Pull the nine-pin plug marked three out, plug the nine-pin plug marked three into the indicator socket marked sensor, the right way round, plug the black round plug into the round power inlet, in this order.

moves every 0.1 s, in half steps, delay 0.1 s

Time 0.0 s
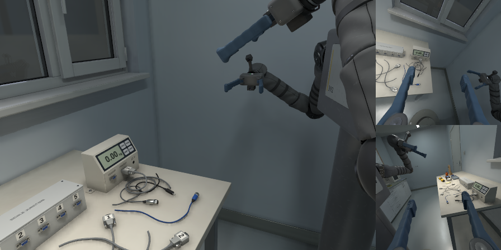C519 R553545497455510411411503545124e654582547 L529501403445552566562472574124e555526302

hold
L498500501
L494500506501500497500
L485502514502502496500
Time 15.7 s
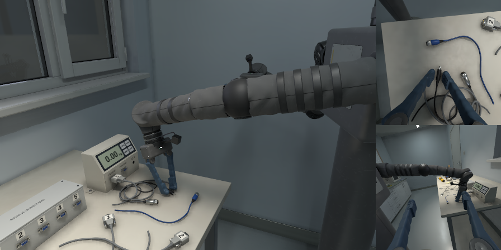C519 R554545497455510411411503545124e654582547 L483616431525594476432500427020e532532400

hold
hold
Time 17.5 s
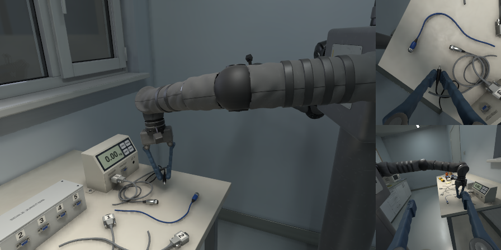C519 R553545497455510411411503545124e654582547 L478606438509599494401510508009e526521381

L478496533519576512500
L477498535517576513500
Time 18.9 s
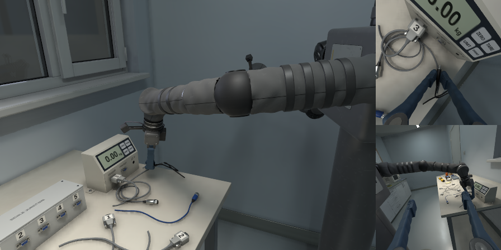C519 R553545497455510411411503545124e654582547 L462606458482596522506478597009e526525381

L469502522500556526500
L474504519499540522500
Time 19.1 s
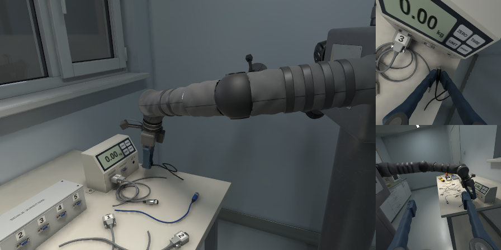C519 R553545497455510411411503545124e654582547 L459606460479594526526479594009e526526382

L476504515500528514500
L482504509
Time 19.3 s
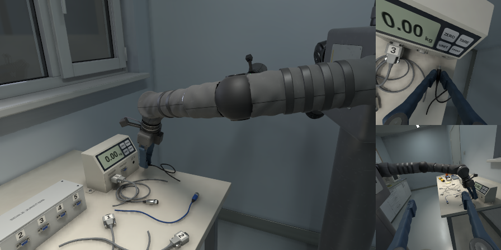C519 R553545497455510411411503545124e654582547 L457607462477593529537481591009e527527383

hold
L497500502499502503500
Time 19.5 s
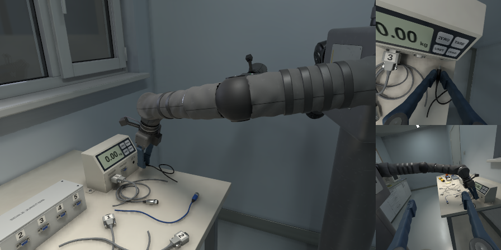C519 R553545497455510411411503545124e654582547 L456607462476593530542482589009e527528384

hold
hold
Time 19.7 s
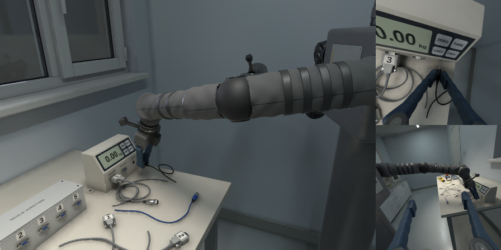C519 R553545497455510411411503545124e654582547 L456607463476592530542482589009e527528384

hold
L492500503
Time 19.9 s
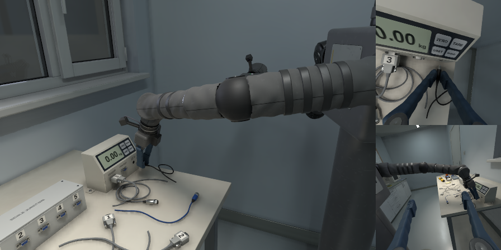C519 R553545497455510411411503545124e654582547 L456607463476592530542483589009e527528384

L485500507
L485500510
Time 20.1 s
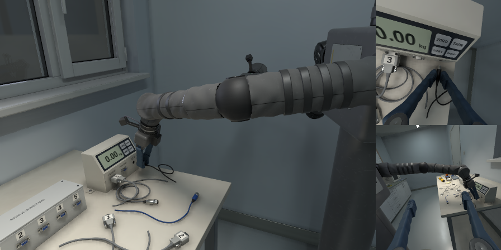C519 R553545497455510411411503545124e654582547 L455607463476592530542483589009e527528385

L486500508
L488500507
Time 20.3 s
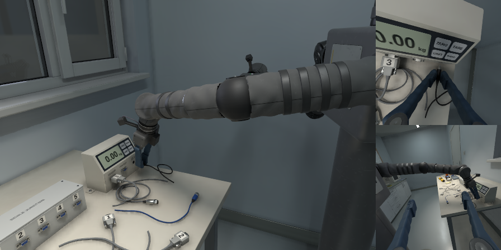C519 R553545497455510411411503545124e654582547 L454607463476592530542483589009e527528386

L487500506
L487500506
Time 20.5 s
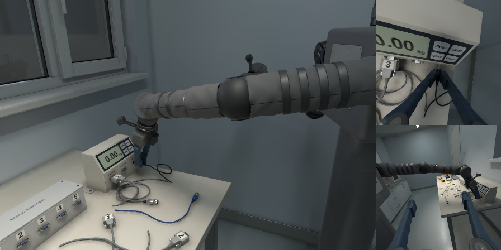C519 R553545497455510411411503545124e654582547 L453607464476592529542483589009e528529389

L490500506
L490500504
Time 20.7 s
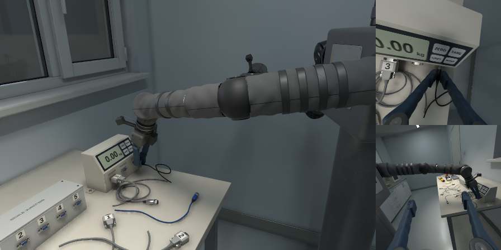C519 R554545497455510411411503545124e654582547 L452607464476592529542483589009e529529391

hold
hold
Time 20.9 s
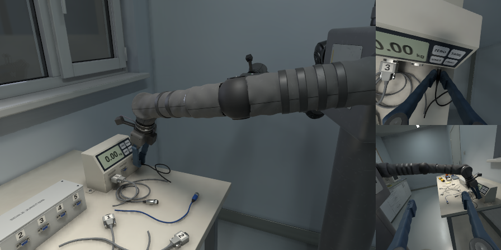C519 R553545497455510411411503545124e654582547 L452607465476593529542482589009e529529392

hold
hold
L492500503
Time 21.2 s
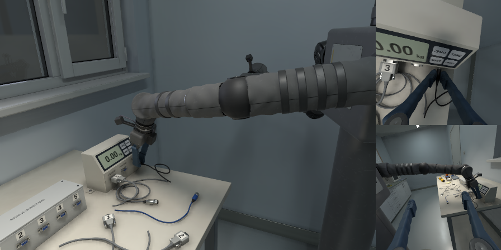C519 R554545497455510411411503545124e654582547 L451607465476593529542483589009e529529392

L489500505
L485500507
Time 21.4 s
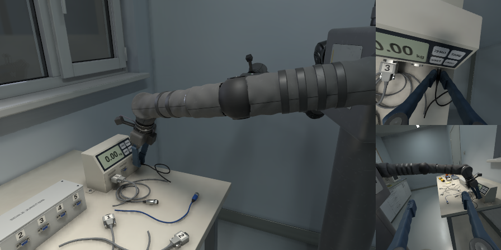C519 R554545497455510411411503545124e654582547 L451607465476593529542482589009e529529393

L484500508
L481500507
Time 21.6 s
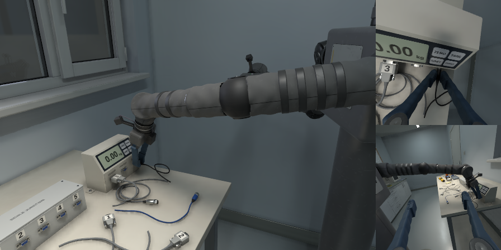C519 R554545497455510411411503545124e654582547 L451607465476593529542482589009e530529396

L485500507
hold
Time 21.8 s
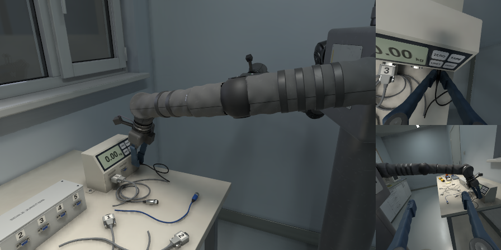C519 R554545497455510411411503545124e654582547 L450607465477593529542482589009e531530398

L484500505
hold
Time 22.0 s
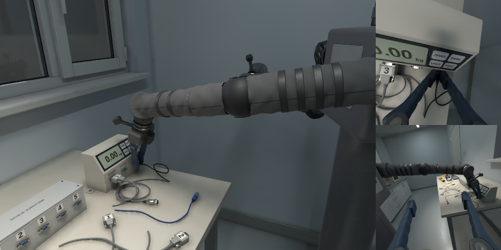C519 R554545497455510411411503545124e654582547 L450607465477593529542482589009e531530399

hold
hold
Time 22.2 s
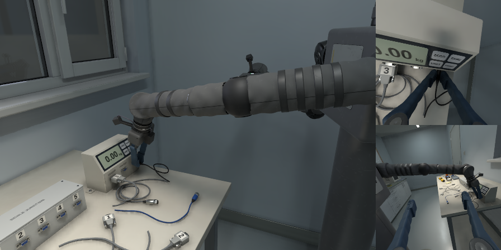C519 R554545497455510411411503545124e654582547 L450607465478593529542482589009e531530399

hold
L490498504
L497498502
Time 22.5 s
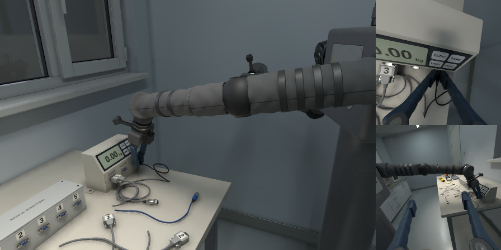C519 R554545497455510411411503545124e654582547 L450607465478593529542482589009e531530399

L500498500
L502498499
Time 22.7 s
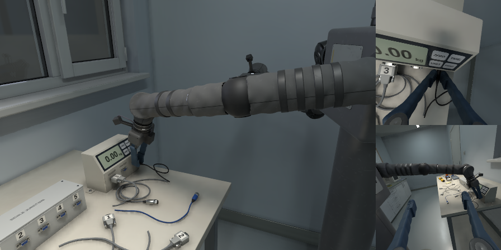C519 R554545497455510411411503545124e654582547 L450607465477593529542483589009e530529396

hold
hold
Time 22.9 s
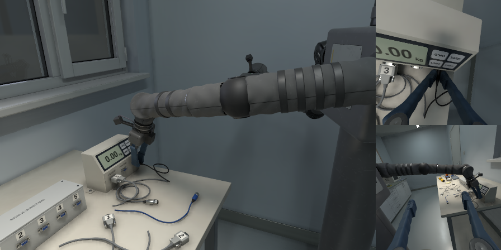C519 R553545497455510411411503545124e654582547 L450607465476592529542483589009e530529395

L503498501
hold
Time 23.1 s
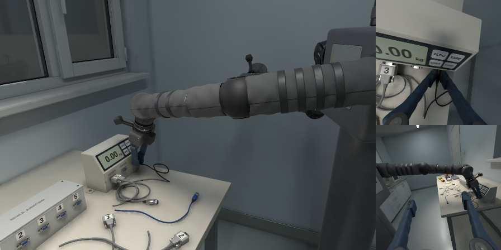C519 R553545497455510411411503545124e654582547 L450607465475592529542483589009e530529394

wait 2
L502498499500502500523
L500498500
hold
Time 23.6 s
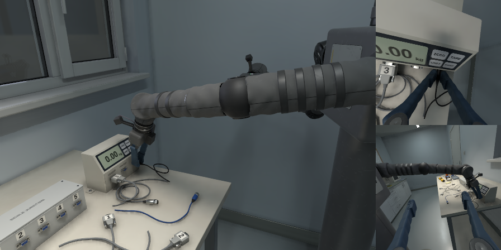C519 R553545497455510411411503545124e654582547 L450607465476592530542483589009e530529394

hold
hold
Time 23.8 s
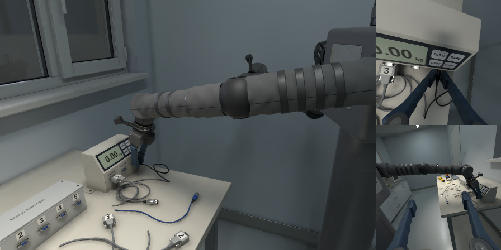C519 R553545497455510411411503545124e654582547 L450607465476592530543483589031e530529394

L502498499
L507486496
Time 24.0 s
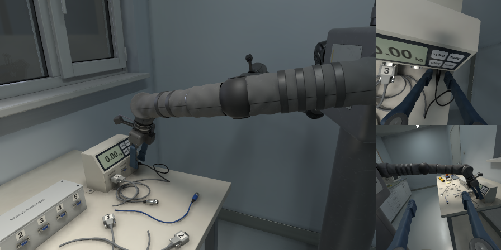C519 R553545497455510411411503545124e654582547 L450607465476592530543483589032e530529394

L514472489
L525456480495498508500
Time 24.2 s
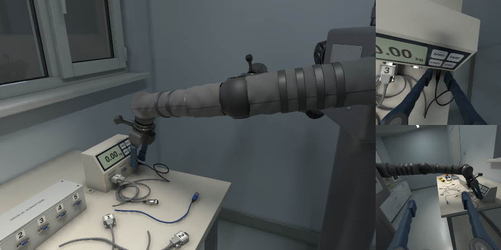C519 R553545497455510411411503545124e654582547 L451606465476592530543483589032e528528391

L538446474493496516500
L553440472492496524500
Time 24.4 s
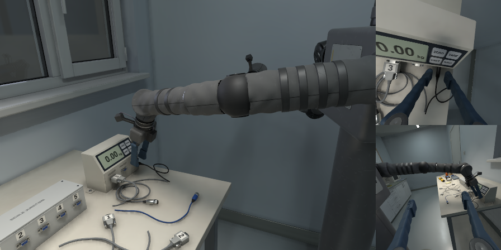C519 R553545497455510411411503545124e654582547 L453602464473592528543485589032e526523384

L564442470489496528500
L567450472491498527500
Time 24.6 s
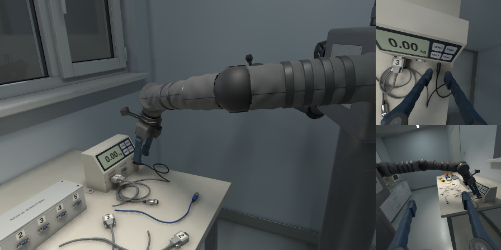C519 R553545497455510411411503545124e654582547 L457597461466590526542490590032e525517376

L563458477492498521500
L544474484495498515500
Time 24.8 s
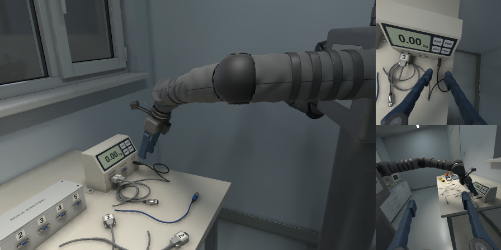C519 R553545497455510411411503545124e654582547 L462593459459588523542496591032e525512371

hold
hold
